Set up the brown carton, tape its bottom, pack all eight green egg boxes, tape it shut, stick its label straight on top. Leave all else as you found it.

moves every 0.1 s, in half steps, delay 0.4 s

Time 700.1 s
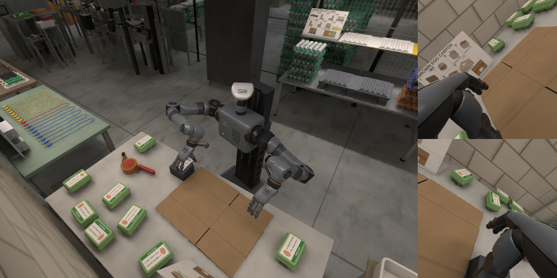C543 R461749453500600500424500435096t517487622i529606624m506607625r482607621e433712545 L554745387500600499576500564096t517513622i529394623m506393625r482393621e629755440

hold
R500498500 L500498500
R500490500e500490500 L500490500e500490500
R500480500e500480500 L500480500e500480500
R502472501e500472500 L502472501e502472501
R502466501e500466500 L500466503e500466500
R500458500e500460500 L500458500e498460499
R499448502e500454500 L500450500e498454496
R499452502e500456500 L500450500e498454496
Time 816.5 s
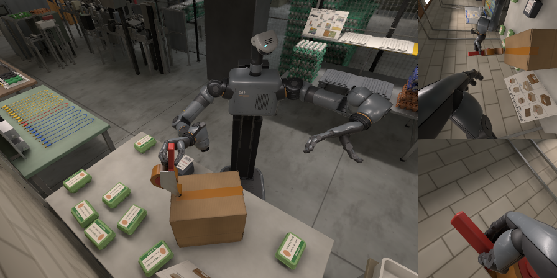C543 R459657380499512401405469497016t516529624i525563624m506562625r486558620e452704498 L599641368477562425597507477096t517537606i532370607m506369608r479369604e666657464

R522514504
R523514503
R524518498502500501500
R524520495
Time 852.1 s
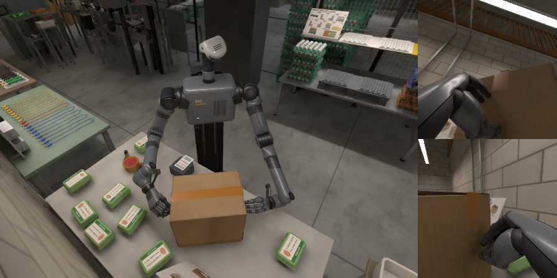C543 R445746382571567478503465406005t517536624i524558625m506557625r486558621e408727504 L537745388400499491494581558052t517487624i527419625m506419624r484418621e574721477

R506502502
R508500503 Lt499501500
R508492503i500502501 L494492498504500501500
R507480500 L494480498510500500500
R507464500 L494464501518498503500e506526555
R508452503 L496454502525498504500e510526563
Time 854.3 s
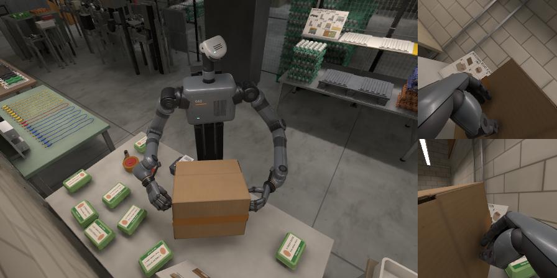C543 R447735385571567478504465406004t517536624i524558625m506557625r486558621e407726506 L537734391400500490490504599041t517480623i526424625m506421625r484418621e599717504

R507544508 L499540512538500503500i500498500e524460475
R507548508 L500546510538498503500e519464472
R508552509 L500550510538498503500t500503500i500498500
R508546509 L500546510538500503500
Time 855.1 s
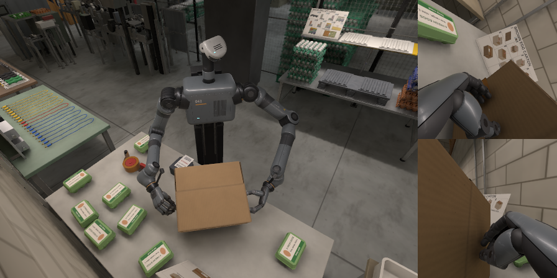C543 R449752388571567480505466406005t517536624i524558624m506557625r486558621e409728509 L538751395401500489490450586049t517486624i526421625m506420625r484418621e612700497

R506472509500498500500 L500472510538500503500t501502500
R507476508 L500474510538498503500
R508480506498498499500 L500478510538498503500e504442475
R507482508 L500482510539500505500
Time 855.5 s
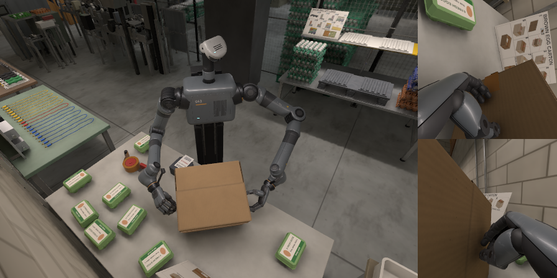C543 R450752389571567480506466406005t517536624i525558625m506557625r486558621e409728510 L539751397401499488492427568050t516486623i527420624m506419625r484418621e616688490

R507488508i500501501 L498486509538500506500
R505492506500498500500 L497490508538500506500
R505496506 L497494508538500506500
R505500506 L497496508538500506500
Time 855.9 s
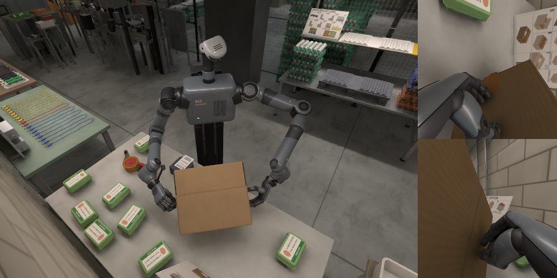C543 R450747391571567480506466406005t517536624i524558625m506557625r486558621e408727512 L540746399401500487494411545051t517487623i527419624m506419624r484418621e618674485

R506504505 L497502508538500506500t500499500m500502500
R506506505i500502500 L498506506538500506500
R506510505 L497510508538500506500
R506516505501498498500 L495512506538500506500
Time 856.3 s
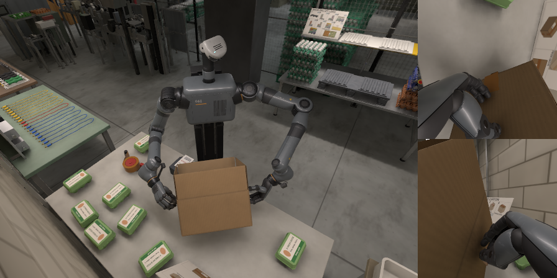C543 R451745392571567480507466406004t517536624i524558625m506557625r486558621e408727513 L540745401401500487498402518053t517488623i527418625m506418624r484418621e617670482

R505520504 L496516505538502506500i500502501
R505524504500498500500 L495522504538502506500t499501501
R505530504 L495530504538500506500t500501500
R505540504 L495538504538500506500t500501500i500504500m500499500e473548479
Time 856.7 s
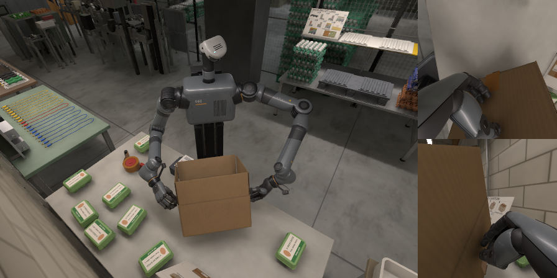C543 R451747393571567481507466406004t517536624i524557624m506557625r486558621e409727514 L541747402401500486502401487052t517487623i527418625m506419624r484418621e615671477

R505544504 L495544504532500507500e470556483
R506544502 L495544504526500505500e469548481
R504540501 L494538501519500504500i500504499e470538483
R502532501 L494530501515500504500e476534492
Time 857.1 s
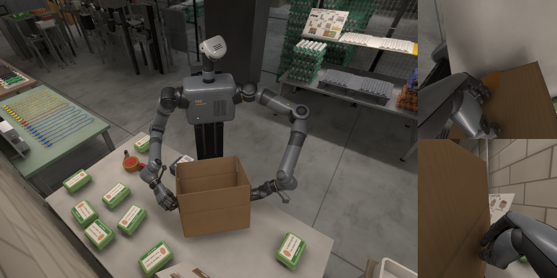C543 R452752394572567481507466406004t517536624i524557624m506557625r486558621e409727514 L541752403401501486505407463052t517487624i527417625m506420624r484418621e611674472

R490518500i500502501 L506516502e489526502
R478506499 L519506504i500499500e501512508
R471500495i500499500 L529502505t500499500i500498500
R471500495 L529498505
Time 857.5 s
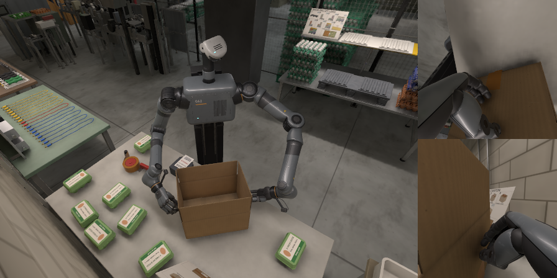C543 R452761394572567481507466406005t517536624i524558625m506557625r486558621e410728513 L541761403401500487507417445052t517488623i527419625m506419624r484418621e605684468

R481500498 L519498502
L507500500
hold
R500500500
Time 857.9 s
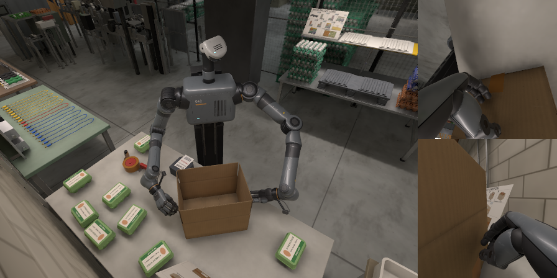C543 R448764393572567481508466406005t517536624i525559625m506557625r486558621e409728512 L545763404401500487508419442052t517488623i527421624m506419624r484418621e604688469

R500496497
R499478492500498500500
R498456483
R495430471499496502500
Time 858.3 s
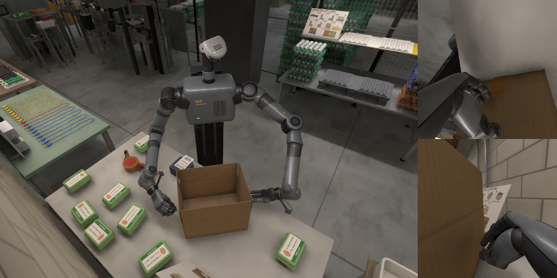C543 R446764393572567481508466406005t517536624i524558625m506557625r486558621e408727512 L547763404401500487508419442052t517488623i527420624m506419624r484418621e605688470

R489414464
R483408462
R479406464500498500500
R475406466
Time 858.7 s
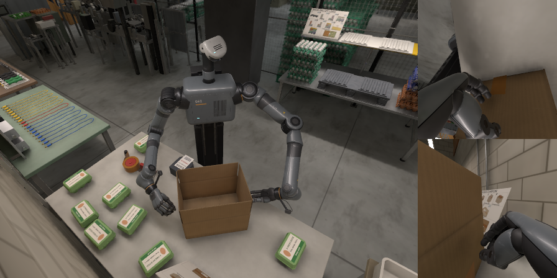C543 R445757390572567482509466406005t517536624i524558625m506557625r486558621e407727510 L547763404401500487508419442052t517488623i527420624m506419624r484418621e605688470

R471406468499498502500
R470406470
R468408473499500502500
R465408476500502503500
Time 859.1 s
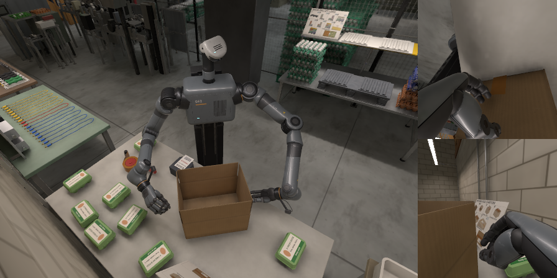C543 R441737382572568484511466407005t517536624i524558625m506557625r486558621e401723502 L547763404401500487508419442052t517488623i527420624m506419624r484418621e605688470

R463408479502504501500
R460408483500504500500
R460408487500504500500
R459408491500504500500
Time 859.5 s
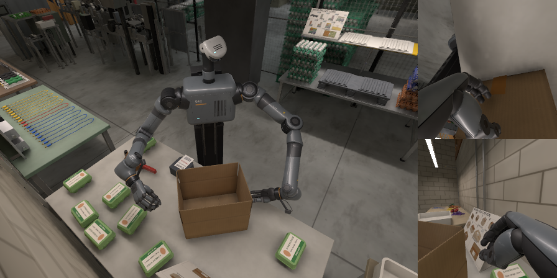C543 R435717376571569484512465407005t517536624i524558625m506557625r486558621e395718493 L547763404401500487508419442052t517488623i527420624m506419624r484418621e605688470

R458408496500506500500
R456406499500508500500
R458408503500508500500
R460408510498508499500
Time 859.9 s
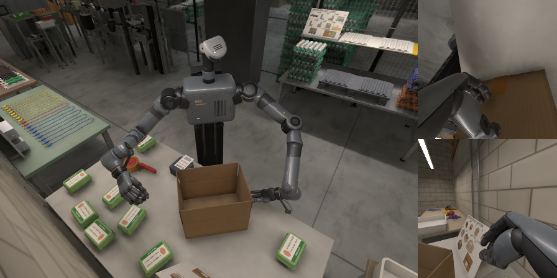C543 R426697372570569482509466406005t517536624i524558625m506557625r486558621e389711486 L547763404401500487508419442052t517488623i527420624m506419624r484418621e605688470

R459408514500508497500
R461408518500508497500
R463412522500510497500
R473426522500508497500
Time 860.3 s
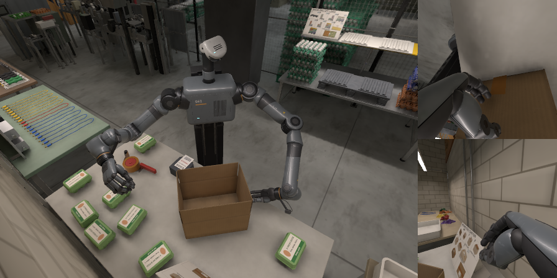C543 R417677372569569478504466406005t517536624i524558625m506557625r486558621e384703481 L547763404401500487508419442052t517488623i527420624m506419624r484418621e605688470

R481446518500506497500
R490470510
hold
R500500500
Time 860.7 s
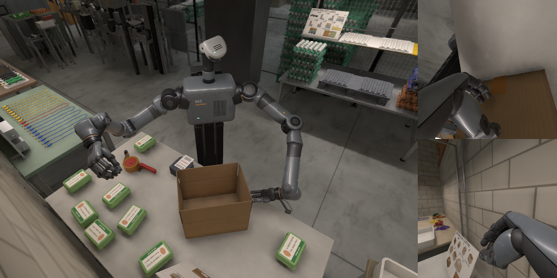C543 R408658376569568473497466406005t517536624i524558625m506557625r486558621e380695479 L547763404401500487508419442052t517488623i527420624m506419624r484418621e605688470

R500500500
hold
B493500505
B482500514
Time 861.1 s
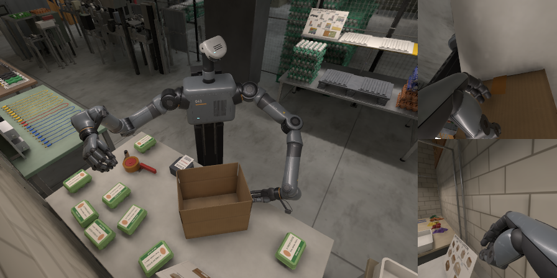C543 R407652378569567472495466406005t517536624i524558625m506557625r486558621e379692478 L547763404401500487508419442052t517488623i527420624m506419624r484418621e605688470

B469499525
B458499534
R503492512 L503496510500498500500 B449498541
B442498545
L500498503 B438497549
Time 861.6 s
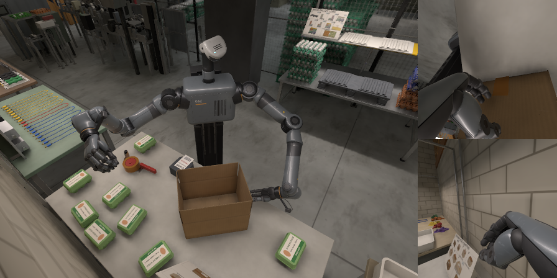C543 R408653378569567473496466406005t517536624i524558625m506557625r486558621e379692480 L548764407401500485509419442052t517488623i527420624m506419624r484418621e605688475

B437497549
R499500502 B439497548
B443498543
R498502499 B450498537
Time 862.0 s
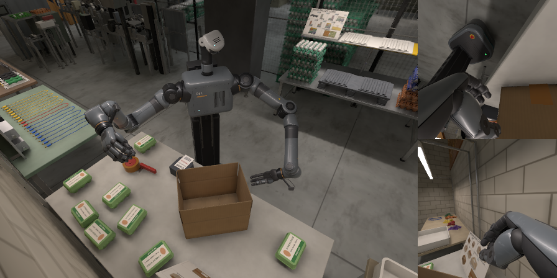C543 R423652391572567481508466406005t517536624i524558625m506557625r486558621e382692487 L559763437404500473516419443052t517488623i527420624m506419624r484418621e607688509

B458499531
B470499522
B483500512
R500504493 L500504493 B496500506
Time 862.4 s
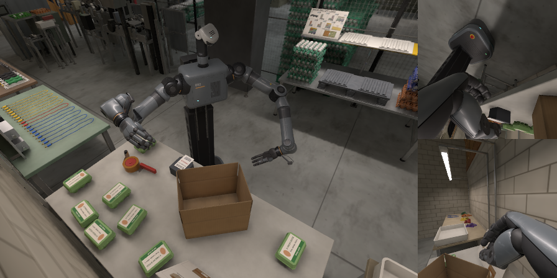C543 R438652409574567492521466409005t517536624i524558625m506557625r486558621e383692497 L566763474409500459524419447052t517488623i527420624m506419624r484418621e603688552

B507500508
R502504491 B518500519
R505502494 B529501532
B539501543
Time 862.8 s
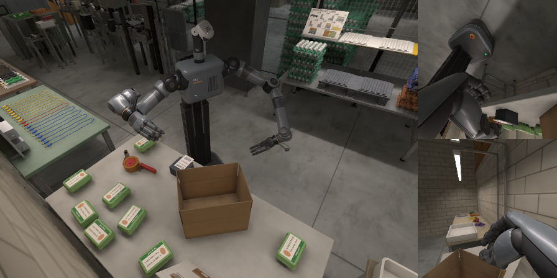C543 R444652419574567497528465410005t517536624i524558625m506557625r486558621e383692503 L567762493412500452528419449052t517488623i527420624m506419624r484418621e599688574

R512502494 B547502551
R509502494 L506504499 B554503558
B559503565
R504500501 B564504567
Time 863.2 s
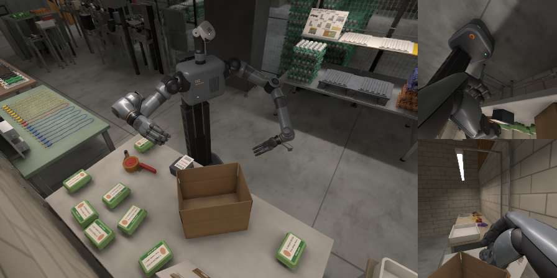C543 R455652411575567501532466412005t517536624i524558625m506557625r486558621e391692493 L574762491414500448530419450052t517488623i527420624m506419624r484418621e602688573

L502500501 B566504570
B567505571
B566504569
B563504565
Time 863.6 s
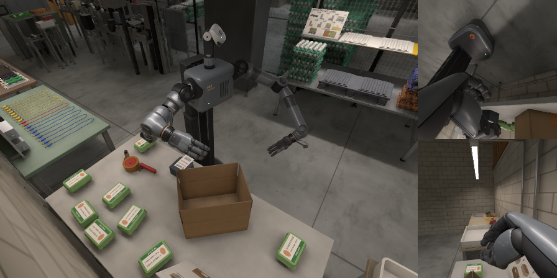C543 R498652391573567514547466418005t517536624i524558625m506557625r486558621e420692460 L602763489424500435538419455052t517488623i527420624m506419624r484418621e615688576

B557504560
B551503555
B544502544
B536502535
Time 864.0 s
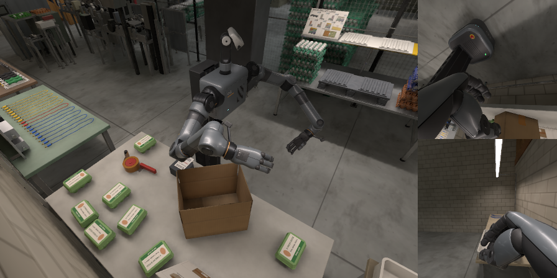C543 R556653376568567529563466430005t517536624i524558625m506557625r486558621e465692427 L636763494440500420547419465052t517488623i527420624m506419624r484418621e630688582

R492498501 B526501527
L496498499 B515501515
R489496502 L494496498 B505501502
B500501494
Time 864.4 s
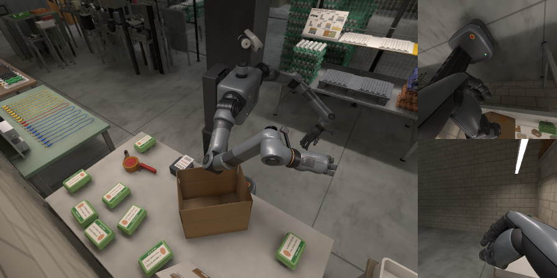C543 R607652373562567541575466443005t517536624i524558625m506557625r486558621e510692406 L664763504455500410553419474052t517488623i527420624m506419624r484418621e643688590

B499501487
B500501479
R502502497 B500501471
B500501463
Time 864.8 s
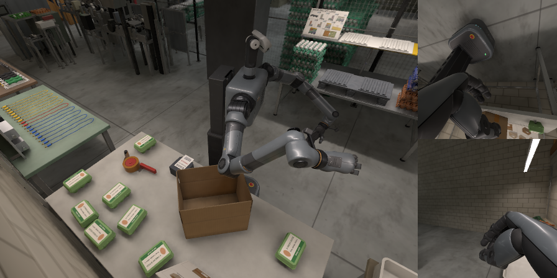C543 R618653374560567543577466446005t517536624i524558625m506557625r486558621e517692404 L670764507459500409554419476052t517488623i527420624m506419624r484418621e645688591

L498500499500502500500 B500501456
R493498500 B500501448
L497498498 B500501441
B500501436
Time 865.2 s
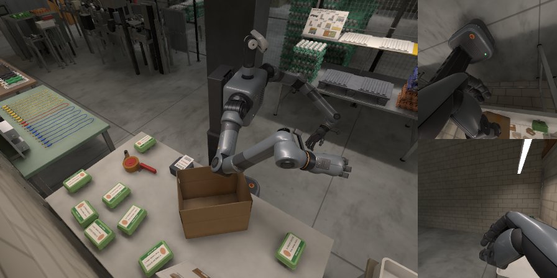C543 R608652369563567539573466441005t517536624i524558625m506557625r486558621e510692405 L668763499454500411552419473052t517488623i527420624m506419624r484418621e648688584

R500500500 B500501432
B501501427
B501501424
B500501420
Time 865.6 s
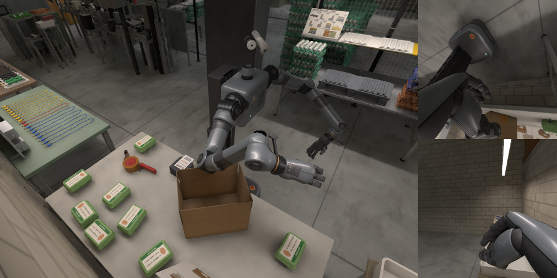C543 R582652361568567529564466431005t517536624i524558625m506557625r486558621e491692411 L662763479440500420547419465052t517488623i527420624m506419624r484418621e656688566

R497500500500502500500 L498498499 B500501417
B501501417
B501501416
B501501417
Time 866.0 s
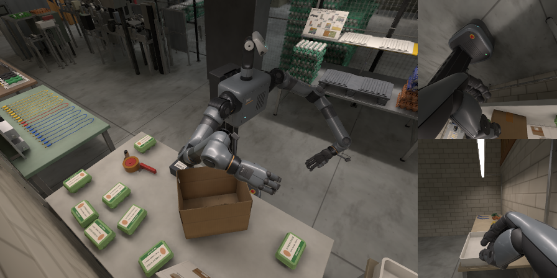C543 R546652355573567514547466419005t517536624i524558625m506557625r486558621e468692424 L649763454424500435538419456052t517488623i527420624m506419624r484418621e661688540

B501501418
B501501420
B501501423
B501501428
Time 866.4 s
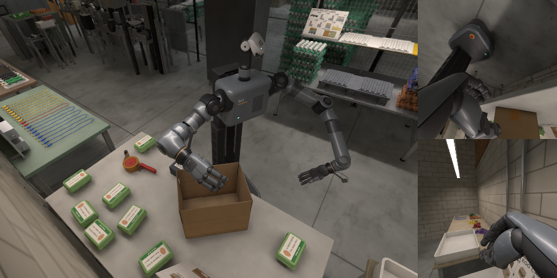C543 R502652359574567495525466409005t517536624i524558625m506557625r486558621e444692445 L627763429411500455526419447052t517488623i527420624m506419624r484418621e660688509

L502500501 B501501432
R503498500 B501501437
B501501443
L502500501 B500501450
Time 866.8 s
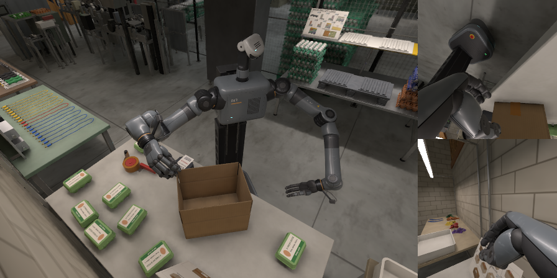C543 R463652372571567478502466406005t517536624i524558625m506557625r486558621e427692470 L600763410402500478513419443052t517488623i527420624m506419624r484418621e653688480

B500501457
L502500501 B501501465
R503500500 B501501472
R505500496 B501501479
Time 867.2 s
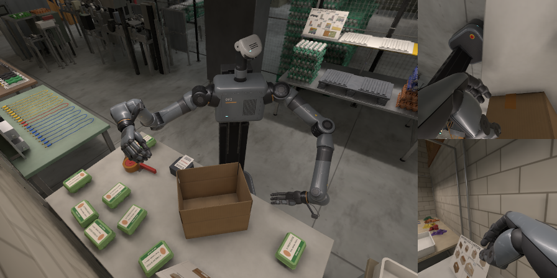C543 R434652389565567464484466407005t517536624i524558625m506557625r486558621e418692493 L577763400400500497501419441052t517488623i527420624m506419624r484418621e641688459

R504500498500498500500 L503500500 B501501487
hold
R501500498
L502500501
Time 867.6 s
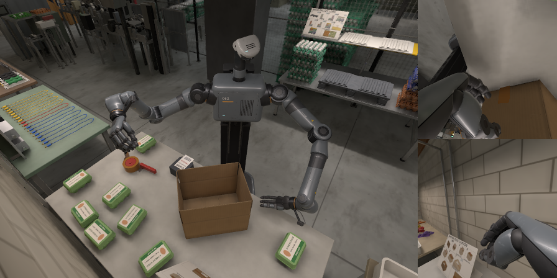C543 R419652402561567457474466410005t517536624i524558625m506557625r486558621e415692506 L562763397400500509495419442052t517488623i527420624m506419624r484418621e633688448

hold
hold
hold
R502494497502498504500t500497500i500502500m500503500r500502500 L500492500495504504500t500496500i500503500m500503500r500503500 B500500500
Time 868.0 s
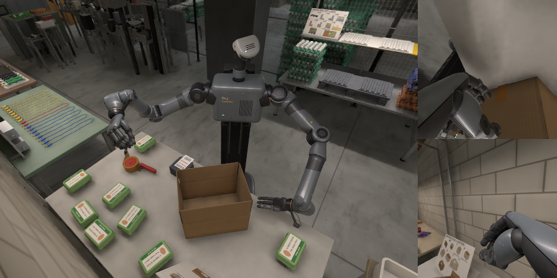C543 R417652404560567456473466410005t517536624i524558625m506557625r486558621e414692509 L560763396401500511493419442052t517488623i527420624m506419624r484418621e631688446

R505488494502496507500 L501482498488510509500t500491500i499509500m500509500r501509500
R506486492504494508500 L501472498482516514500t500488500i499512500m500512500r501512500
R507488490506494509500 L501466498477518517500t500489500i499511500m500512500r501512500
R513488490504494511500 L501464498474518518500t500490500i499511500m500512500r501512500
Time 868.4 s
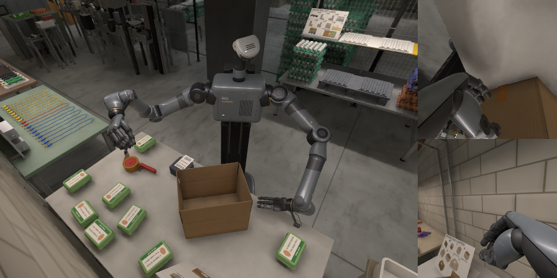C543 R417652404560567456473466410005t517536624i524558625m506557625r486558621e414692509 L560763397401500511494419442052t517488623i527420624m506419624r484418621e631688446

R517490490505492514500 L504464498474518518500t500490500i500504500m500505500r500505500
R520492490505490516500 L506462499472518517500t500497500i500505500m500505500r500506500
R522494491505490516500 L506462499472518517500t500497500i500504500m500503500
R526500492504492515500 L506462499472518517500i500501500m500501500
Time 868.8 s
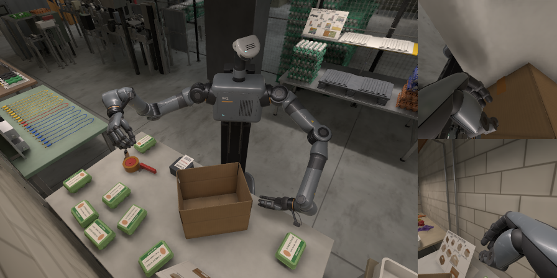C543 R418650402557573461479467408010t517533624i525560625m506560625r486560621e413687506 L560756397403492523497411455027t517476624i525432625m506432625r486432621e632687446

R529508492504490515500 L506462499471516515500t501490497i500505498m500503499
R530510493505490514500 L507462500470516513500t500499500i500501500m500501500
R532512497506490515500 L509462502470516513500t500494498i500504499m500502499
R537516498504490515500 L509462502470516513500t501491497i500506499m500503499
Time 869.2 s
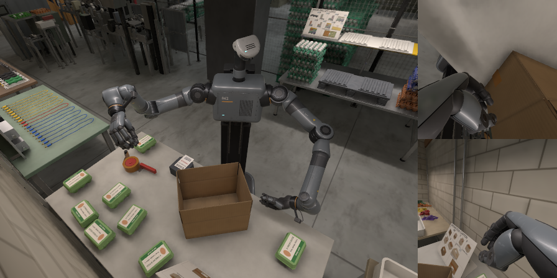C543 R423649401551580468490469406010t517533624i525560625m506560625r486560621e411681503 L561748397409487539504403475014t517470624i525439625m506438625r486439621e634685447

R537520498504490515500 L509462502470514513500t500501500i500499500m500500501e517480508
R538522499504490515500 L512462501469514511500t500499500i500499500m500501500e518476509
R540524500504490515500 L512460501467514510500t499507503i500496502m500498501
R543528500502488514500 L510460503467514510500i500498501m500499500
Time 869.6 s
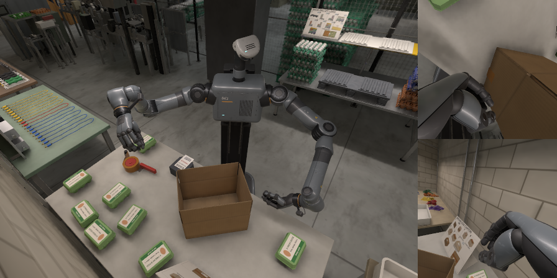C543 R429651400543587474500472404010t517533624i525560625m506560625r486560621e410678502 L563740397416488552512401496006t517464622i525442624m506440624r486439621e637683449

R542530501502488514500 L510462503468514509500
R543532503502490514500 L512460501468512509500
R543532503502490514500 L513460502467512507500
R545532504502488514500 L514460505465512506500
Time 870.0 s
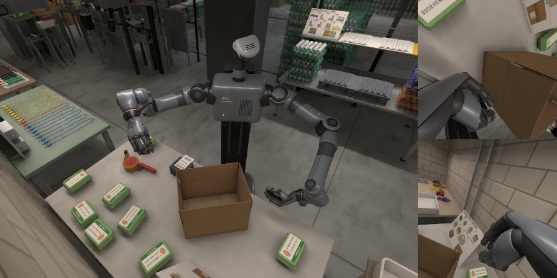C543 R438657400534592479511474404010t517533624i525560625m506560625r486560621e410677501 L566732398423496563520404519007t517464623i525441624m506440624r486439621e641678451

R544532505501488516500 L514460505466512505500
R544532505501490516500 L514460505468512503500
R544534505502490514500 L513458502466512502500
R542532507500488513500 L512458504466510502500
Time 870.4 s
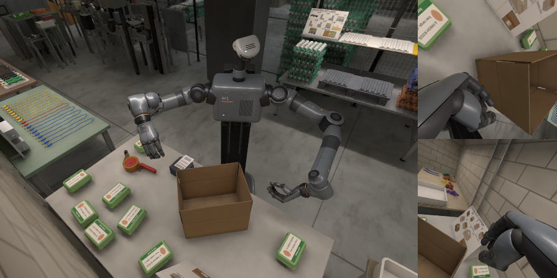C543 R448665401525595484523478405010t517533624i525560625m506560625r486560621e411678501 L569723399430511570529414542010t517467624i525440625m506440624r486439621e647672456

R544532508500488513500 L514460505466510502500
R543532510500488513500 L515460506464510501500
R543532510499488514500 L514458505466510499500e518458526
R544532511499488514500 L512458507467508497500e515458529
